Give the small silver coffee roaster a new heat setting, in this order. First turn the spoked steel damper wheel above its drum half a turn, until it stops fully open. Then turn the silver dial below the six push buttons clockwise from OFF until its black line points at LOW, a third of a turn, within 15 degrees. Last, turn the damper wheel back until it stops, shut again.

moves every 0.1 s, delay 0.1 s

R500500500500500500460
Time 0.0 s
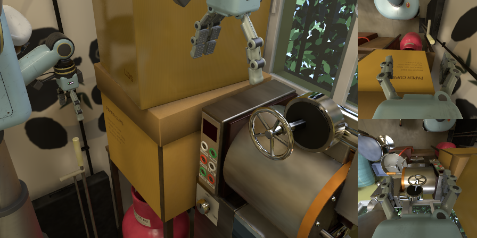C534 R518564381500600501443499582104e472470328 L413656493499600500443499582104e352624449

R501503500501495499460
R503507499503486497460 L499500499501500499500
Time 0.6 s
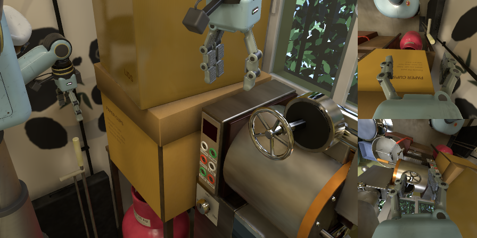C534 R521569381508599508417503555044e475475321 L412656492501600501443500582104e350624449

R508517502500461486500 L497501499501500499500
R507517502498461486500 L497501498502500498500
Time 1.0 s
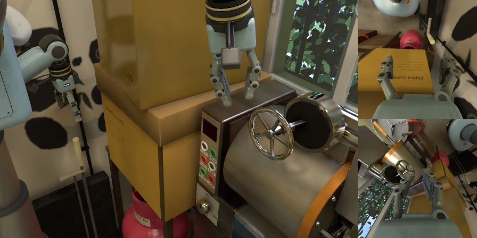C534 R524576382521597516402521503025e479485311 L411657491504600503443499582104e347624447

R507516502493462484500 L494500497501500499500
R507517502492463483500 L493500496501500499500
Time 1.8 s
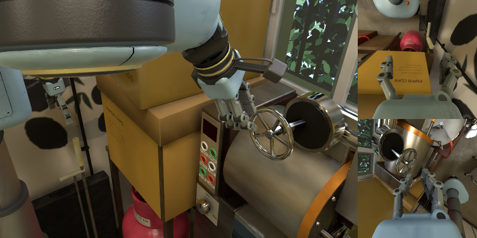C534 R530590385548584527469545417025e486511298 L405657487505600504443500582104e340622442

R509519505487471474500 L492500495499500502500
R508520505488472472500e493569482 L493500495
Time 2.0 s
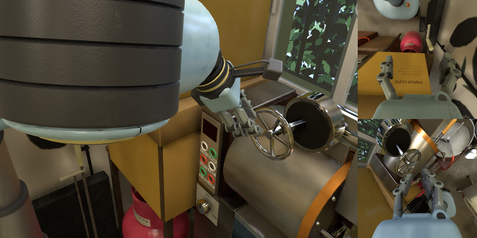C534 R532594386556577531495540409025e487519296 L403656486504600503443500582104e338621441

R508519504489475470500e486571482 L493499495
R508518502490479468500e476572483 L493499495
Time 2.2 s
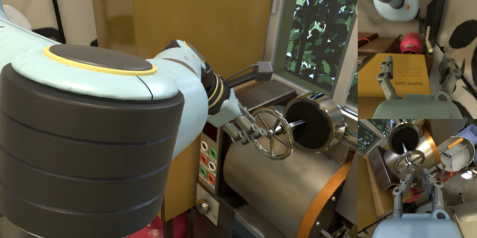C534 R534598387564567537521531407025e486532292 L402657485503600503443499582104e338621440

R506516500492484468500e464576484 L494500496499500501500
R506512497494488468500e454576486 L494500497
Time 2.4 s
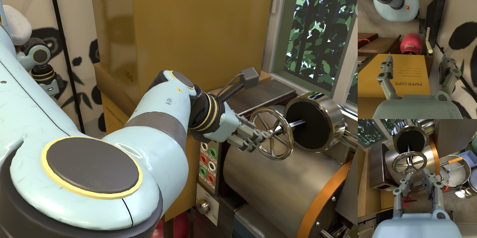C534 R536601388573554543539518410025e482546289 L401656484503600503443499582104e336620439

R505508493494492467500e446571492 L495499497
R504505489493495467500e443566498 L495500497500500501500
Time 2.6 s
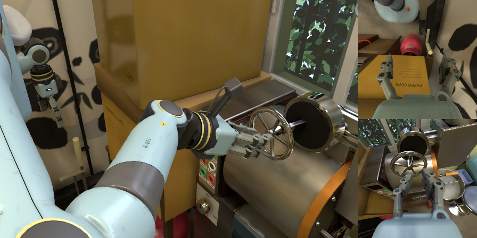C534 R537603387580538547549505413025e473562286 L400656484502600502443500582104e336620439

R503503488491498467500e442562506 L495500497
R503503489488501467500 L496499497499500501500
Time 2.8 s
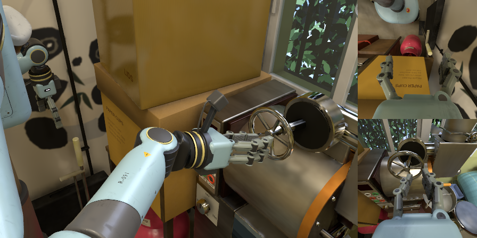C534 R538603385586521547550488414025e462575285 L399656483501600502443499582104e335620438

R502504491485503470500 L496499498499500501500
R502504495484505473500 L496499498499500501500
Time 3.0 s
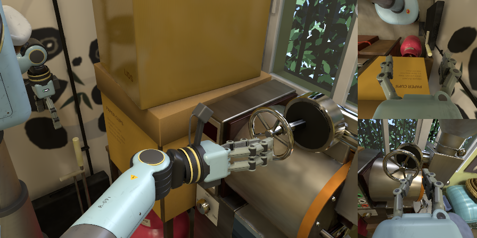C534 R539603383590504544543470415025e450587288 L398656482501600501443500582104e334619438

R503503499485505478500 L496500498
R505502502488505483500 L497500498499500501500
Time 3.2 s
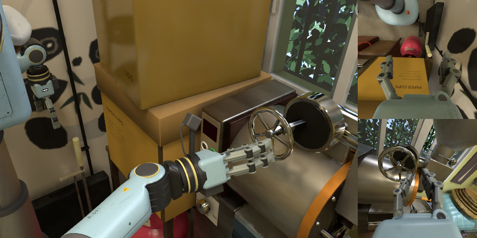C534 R540604382591492540532453418025e442596293 L397656482500600501443500582104e334619438

R505500502493504490500 L498500499
R503500501497502496500 L499500499
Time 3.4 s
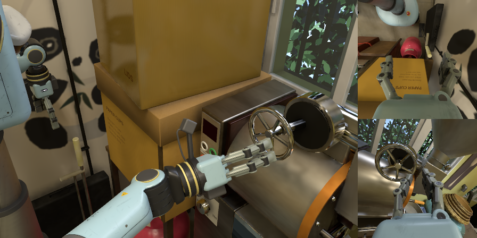C534 R541604382591485538524444421025e437603299 L396656481500600500443500582104e333619438

hold
hold
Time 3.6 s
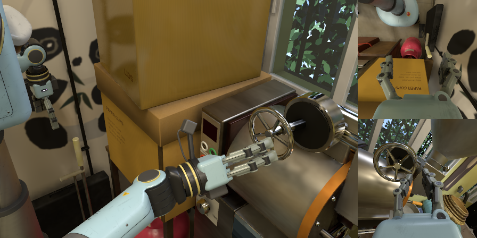C534 R541604382592484537522442421025e436605301 L396656481499600500443500582104e333619438

hold
hold
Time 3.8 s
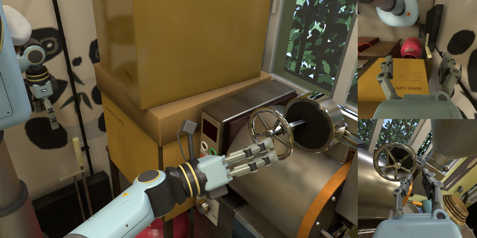C534 R541604382592485537522442421025e436605301 L396656481499600500443500582104e333619438

R505495507501500500500
R511491514501500501500
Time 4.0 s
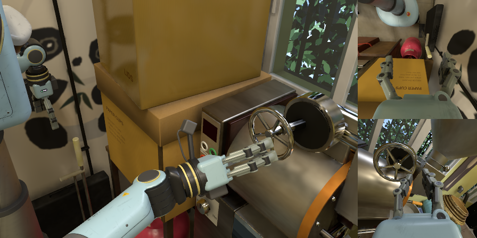C534 R541604382592485537522442421025e436605301 L396656481499600500443500582104e333619438

R518490518501500501500
R522493518501500501500
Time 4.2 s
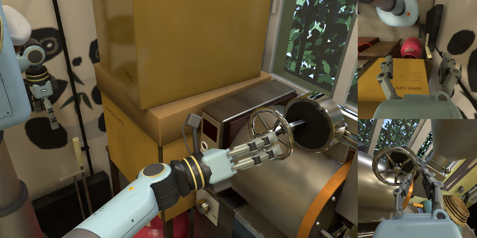C534 R544602386592485537523443421025e437607304 L396656481499600500443500582104e333619438

R521496515501500501500
R518498511
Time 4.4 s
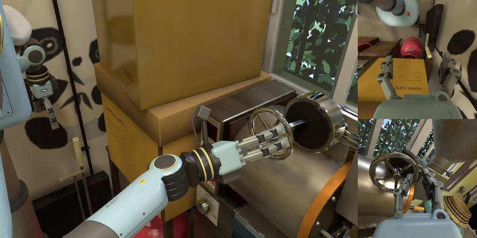C534 R549601389592484537522444420025e440610309 L396656481499600500443500582104e333619438

R513499507
R510499505500500500482
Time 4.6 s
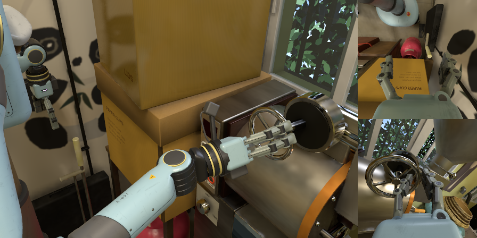C534 R553600391592485537523444420025e442612313 L396656481499600500443500582104e333619438

R506500503
R503500502
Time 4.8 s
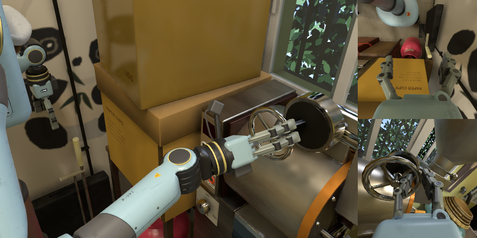C534 R554600392592484537522444420021e444613315 L396656481500600500443500582104e333619438

hold
hold
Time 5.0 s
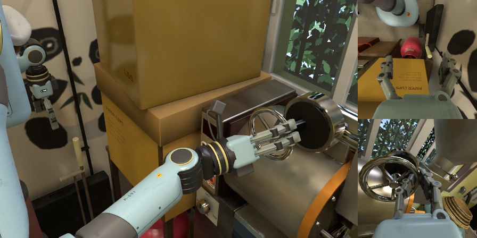C534 R555600392592484536522444420012e444613316 L396656481500600500443500582104e333619438

hold
hold
hold
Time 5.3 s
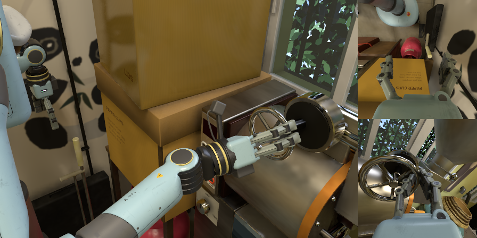C534 R555600391592485536522444420011e444613316 L396656481499600500443500582104e333619438

hold
R500502502506499504500
R501505501513499509500
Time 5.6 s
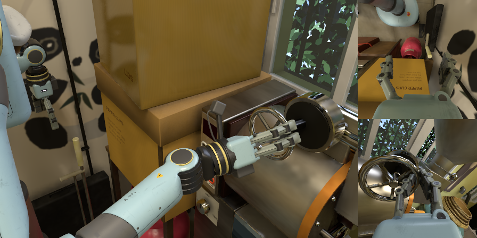C534 R555600391592485536522444420011e444613316 L396656481499600500443500582104e333619438

R502510499522499515500
R501515498529500519500
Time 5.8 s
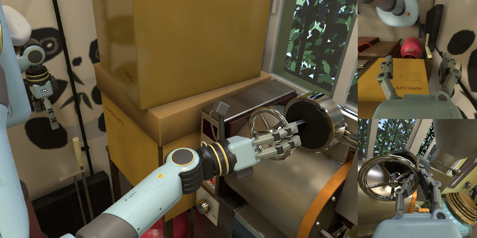C534 R556602391593488535526455415011e444613316 L396656481500600500443500582104e333619438

R501520499537500524500
R499524502543500529500
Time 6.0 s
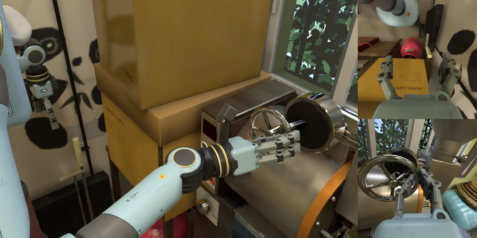C534 R556605390594494533531478407011e445613316 L396656481499600500443500582104e333619438

R496526505546500531500
R493526510548501532500
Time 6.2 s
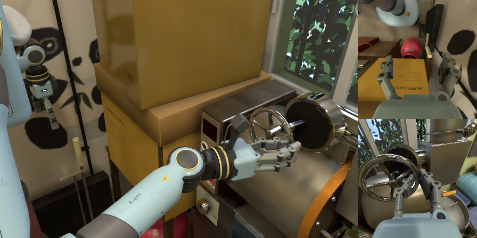C534 R557610390594504533532515406011e445613316 L396656481499600500443500582104e333619438

R490524514548501533500
R488520517548500533500
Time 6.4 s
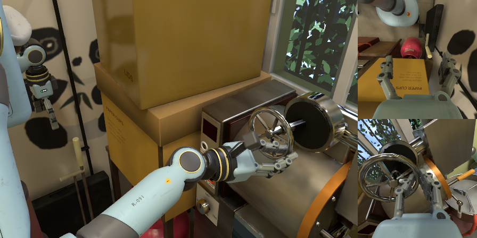C534 R555615392593513536525551418011e445613316 L396656481499600500443500582104e333619438

R486516519547500532500
R485512521546501531500 L500500501
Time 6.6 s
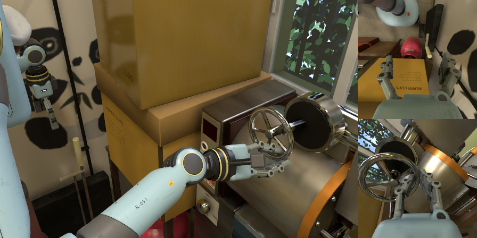C534 R553619395588521542510580440011e445613315 L396656481499600500443500582104e333619438

R485508522545501531500
R485504522544500531500
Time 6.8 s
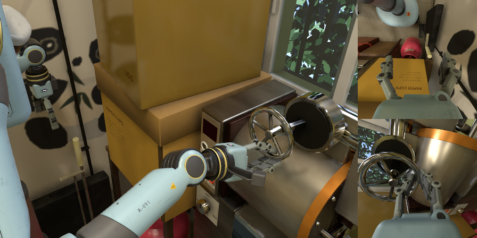C534 R550621399584524549491595469011e445613315 L396656481500600500443500582104e333619438

R486500522543500530500
R487497520541500529500
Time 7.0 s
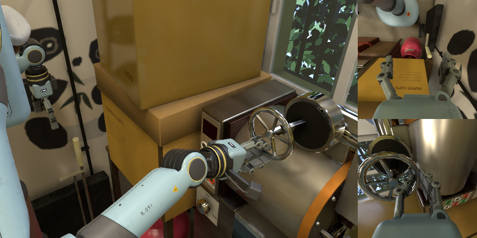C534 R547620403578524558470596500011e446612314 L396656481500600500443500582104e333619438

R489495518536500526500
R491494515532500523500
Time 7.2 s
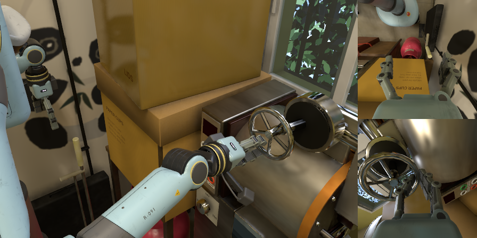C534 R545619407573521565453584526011e446612314 L396656481500600500443500582104e333619438

R493495513526500519500
R494496511521500516500
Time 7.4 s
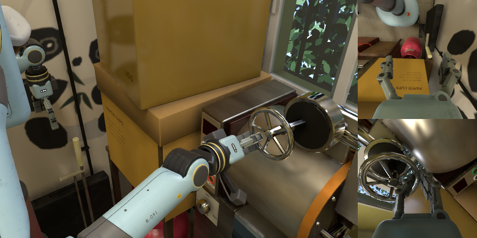C534 R543616409570517569441569543011e446612313 L396656481500600500443500582104e333619438

R496498509515500512500
R495497510512499510500
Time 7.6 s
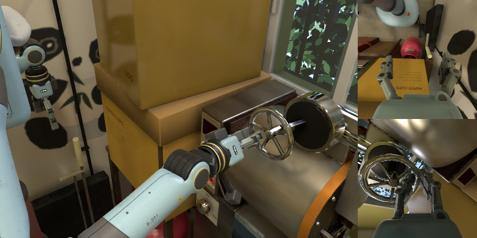C534 R543616409569514571436558551012e446612313 L396656481499600500443499582104e333619438

hold
hold
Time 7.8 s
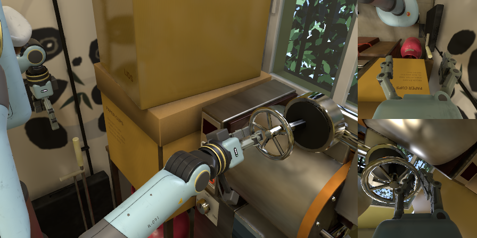C534 R543615409568513572433551554013e446612313 L397656480499600500443499582104e333619438

hold
R497498504501499501512
R497499499500500500500
